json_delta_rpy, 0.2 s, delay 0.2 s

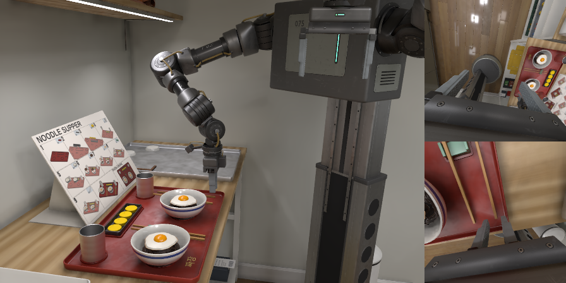R 307 -239 844, -3 3 -100, -70 -72 0, 26. L 359 237 1273, 0 0 -100, 66 -75 0, 110. Base. Camera 979 697 1324, -56 -79 -26, -82 57 2

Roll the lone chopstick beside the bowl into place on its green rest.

{"right": {"position": {"x": 37.7, "y": -21.3, "z": 10.9}, "rotation": {"roll": -1.4, "pitch": -1.0, "yaw": -1.0}, "grip": 0.27}}
